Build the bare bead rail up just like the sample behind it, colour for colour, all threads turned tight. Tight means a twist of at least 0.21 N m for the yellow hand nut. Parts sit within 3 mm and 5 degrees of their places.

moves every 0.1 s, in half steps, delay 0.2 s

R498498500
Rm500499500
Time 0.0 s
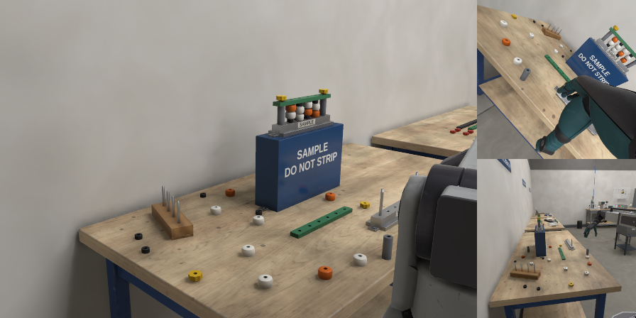C516 R630598509500600500415500552093t515490622i521603619m504605623r487605619l472601598e642548477

Ri498500500m500485501r500493502l500498501
Ri496500500m500461494r500464501l501481507
Ri495500500m501442477r501441485l504457503
Rm502447465r503437465l509439482
Rm502468470r505459461l509450468
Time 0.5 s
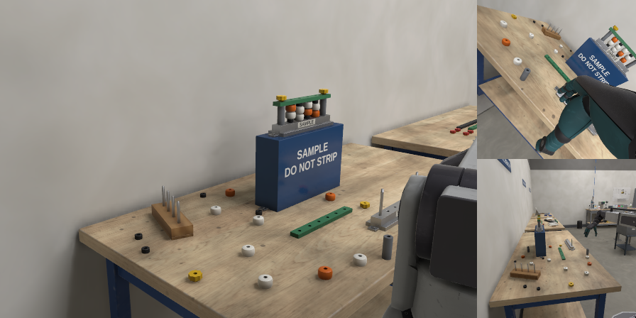C516 R630598509499600500415499552087t515490622i519603619m504580622r487585623l472592603e642548477

Ri499500500r503483470
Rm501497493r501497490l503492483
Rm500499497r500499493l502498494
R490500500t500504500i500497501l501499497
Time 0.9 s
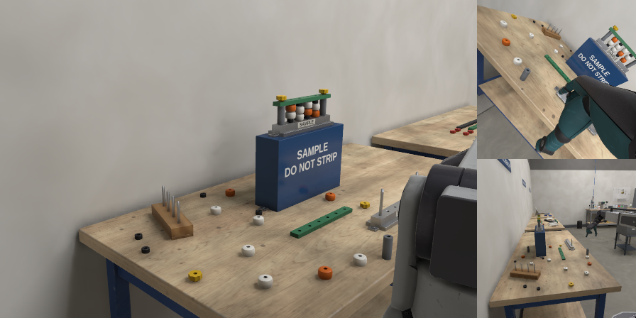C516 R630598509499600500415499552065t515490622i516603619m506537589r491532582l481534575e642548477

R476500503t500507500i500494502
R454500507t500510500i499491503
R429498510t500511500i499490503
R409498514500502500500t500511496i499489497
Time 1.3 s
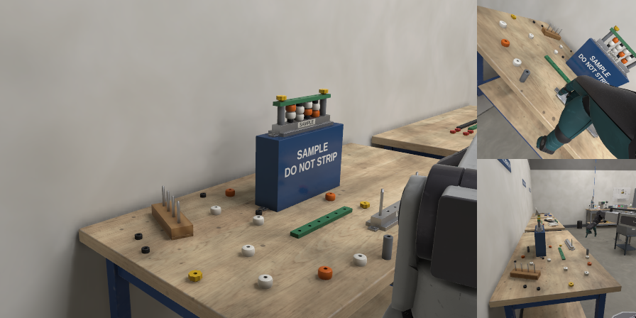C516 R626598510500600500415500552058t515495622i516599620m506536587r491532579l481532571e640548477

R397498516t500512489i500489491
R393500515t500510487i501489486
R393500515t501509488i502490486
R391498515t501508492i502490491
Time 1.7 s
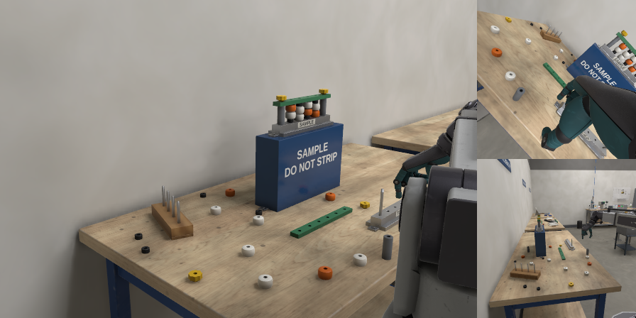C516 R609598512500600500415500553039t515508618i515587619m506536587r491532578l481532571e624548478

R391498517502502500500t501509495i501490496
R393500517t501510497i501491499
R393500515500502502500t501511498i501493500
R393498515t501509499i501495500
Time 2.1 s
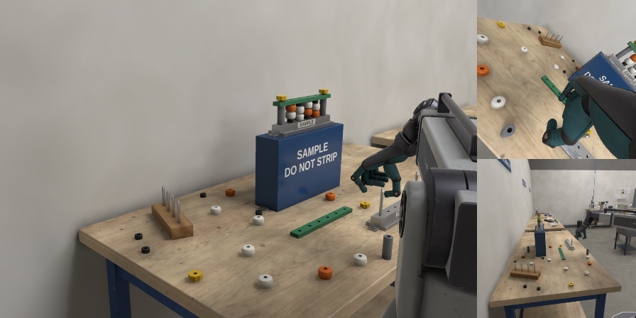C516 R583598516501600500416501554020t516520605i517573605m506536587r491532578l481532571e604548480

R391498517t500503499i500495499
R393500517t500499500
R393500517t500499500
R393500517500502502500t500502500i500499500
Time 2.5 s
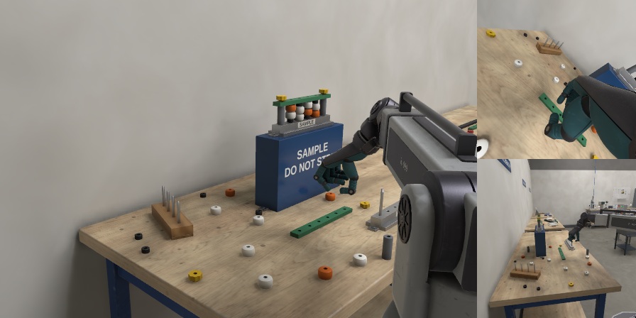C516 R559598520500600500416500554007t517529604i518566605m506536587r491532578l481532571e585548482

R391500517t500500499i500498499l501500500
R393502517t500504498i501494498m500499497r500499497l501500498
R391502517t500501500i500499500m501500500r500500499l501500500
R391500517502502500500t500503499i500498499m500500499r500499499l501500499
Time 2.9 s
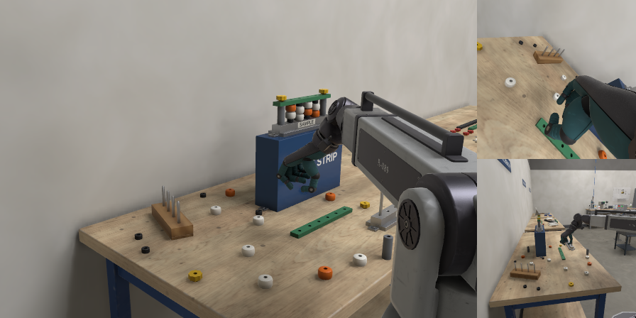C516 R539598523500600499416500555006t517529604i518565605m506536587r491532578l481532571e566548486

R393500517t500500501i499503501m500501502r500500501l500500501
R393500517
R393500517
R394500519500502502500
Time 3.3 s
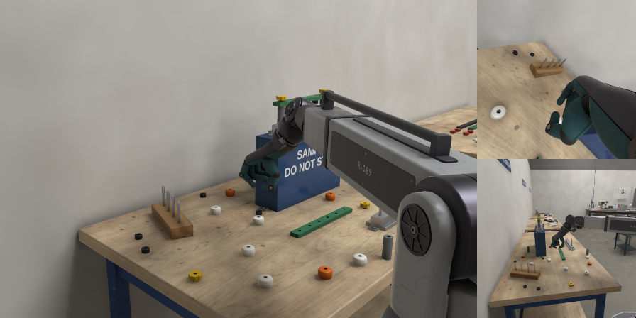C516 R513598527501600500417501556003t517532603i518563604m506536586r491531578l482532570e546548489

R394500519
R393500517
R393502517
R399504516
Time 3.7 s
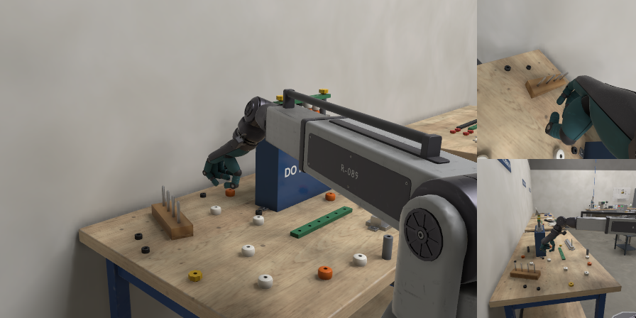C516 R489598530501600500417501556005t517531604i518564605m506537587r491531578l481532570e526548494

R409508514
R431512512500502502500
R459514508
R480512504
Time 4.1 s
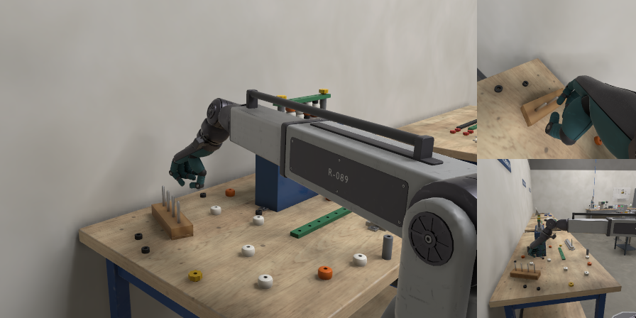C516 R468600533500600500418501557005t517531604i518564605m506537587r491531578l481532570e506549498

hold
hold
R500502500
R500510500
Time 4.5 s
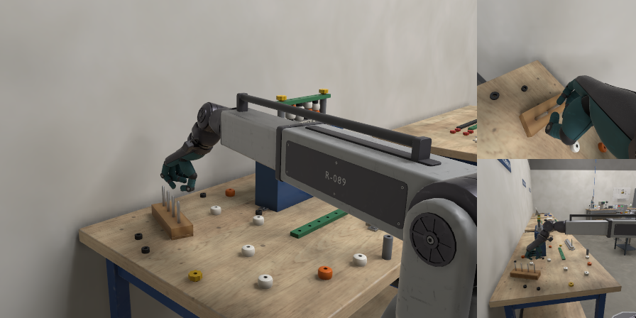C516 R464601534500600500418500557005t517531604i518564605m506537587r491531578l481532570e501551499

R498520502
R499532504
R497538505
R496536503
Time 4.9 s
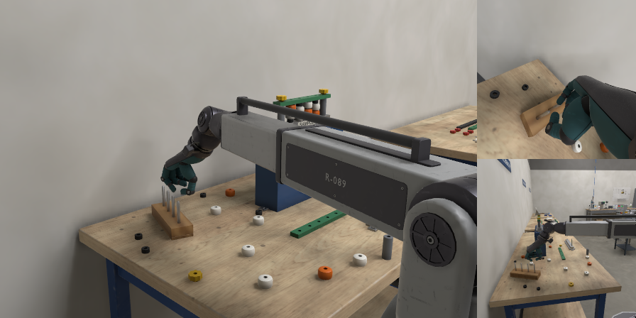C516 R464605534500600500418500557005t517531604i518564605m506537587r491531578l481532570e501553500

R498532500t500501500i500499500
R500524500t500505500i500496499
R500518500
R498512500i500496499
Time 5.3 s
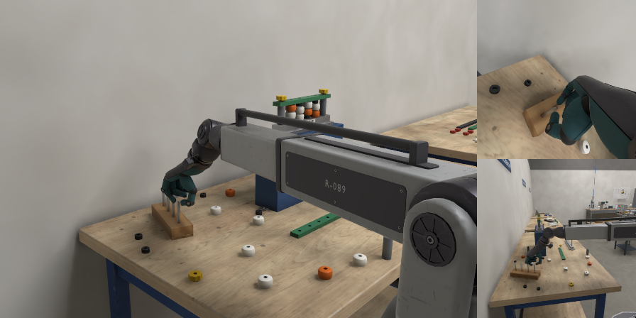C516 R464612535500600500418500557004t517531604i518564605m506537587r491531578l481532570e501560500

R498504500t500502500i500496500
Ri500496500
Rt500502500i500496499
Rt500503500i501495499
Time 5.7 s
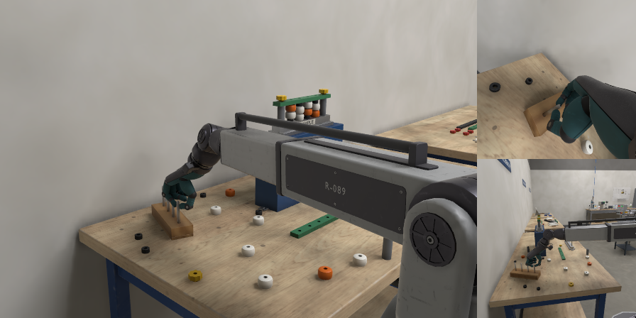C516 R464614535500600500418500557000t517536604i519559604m506537587r491531578l481532570e501562500

Rt500502500i500499500
Rt501501498i501498498m500499498r500500498l501500499
Rm500498496r500499496l501499497
Rt501503498i501496497m500498496l502499496
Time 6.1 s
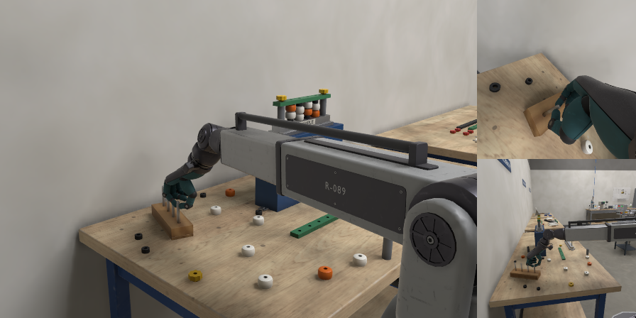C516 R464614535500600500418500557000t517537605i519557604m506537587r491531578l481532570e501562500

Ri500497499m500498496r500499496l502499496
Rm500498496r500499496l502500496
R500498500i500497499m500498496r500499496l501500497
R500488500m500499496r500499496l501500497
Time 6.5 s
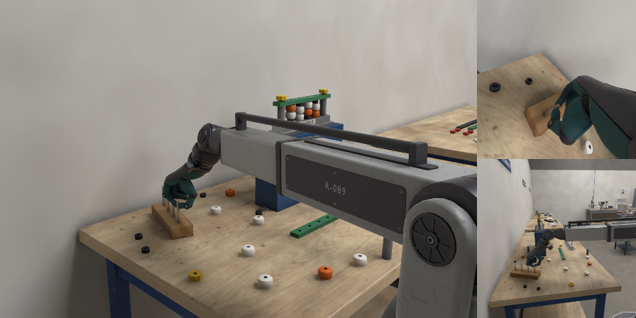C516 R464614535500600500418500557000t518538604i519556603m506534582r492530574l483531566e501562500

R500476500m500499496r500499496
R498466500r500499496l500500498
R502460502m500500497
R527462505m500500497r500500497
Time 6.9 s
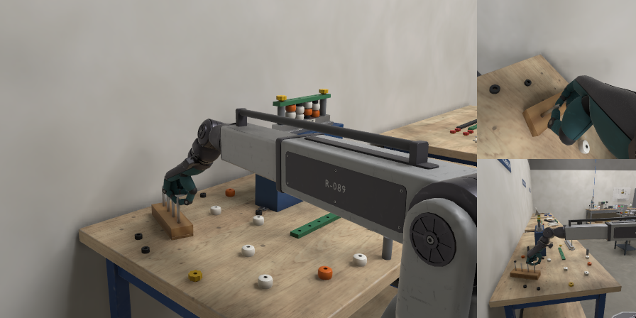C516 R464611535500600500418500557000t518538604i519556603m507533578r492529571l483531562e501560500

R557472509500502500500t500503498i501496498
R580476515r500500497l501500500
R597480518500502498500m500500499
R603486516l501500499
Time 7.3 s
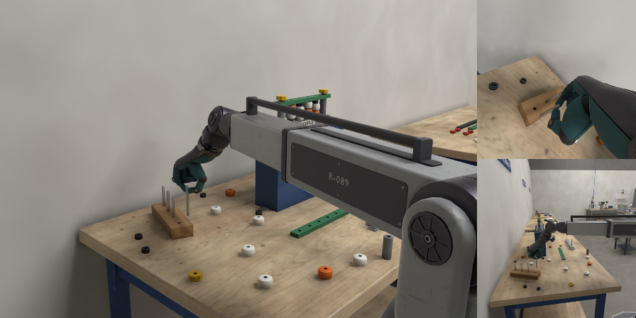C516 R472603536500600500418500558000t518538604i519556603m507533575r492529568l483531560e507553500

R605488516m500500499r500500497
R605490518500502500500
R605494516
R605496516500502498500
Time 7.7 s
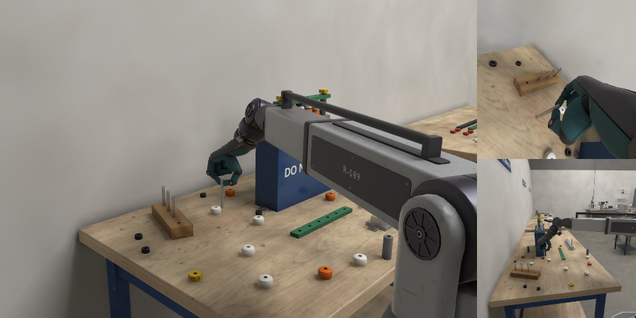C516 R496600540500600500419500558000t518538604i520556604m507533574r492529567l483531559e526550502

R603498516500502498500
R603498518
R603500518500502498500
R603500518
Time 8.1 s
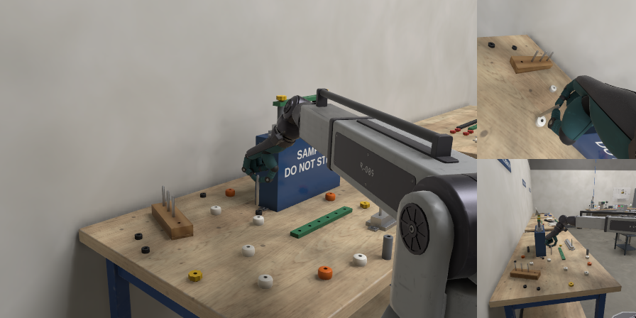C516 R516599543500600500420500560000t518538604i520556604m507533574r492529566l483531559e546549505

R605500518500502498500
R603500518
R603500518500502498500
R604498520
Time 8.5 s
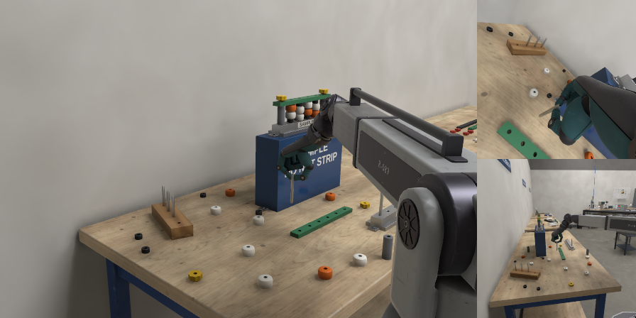C516 R543599548500600500421500561000t518538604i520556604m507533573r492529566l483531559e565549508

R603496518500502500500
R603496516
R603496514500502498500
R604494512
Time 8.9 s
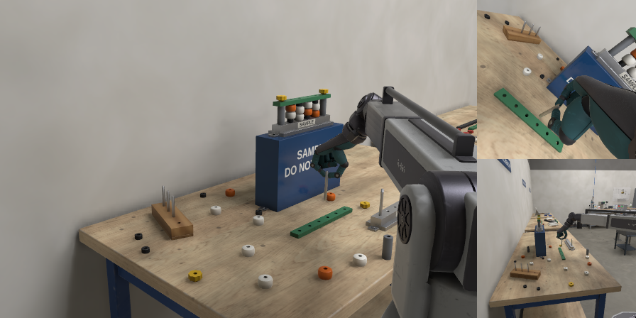C516 R566599552499600500421499562000t518538604i520556604m507533573r492529566l483531559e585549512

R604494508500502498500
R603494506
R602496502500502498500
R596500500
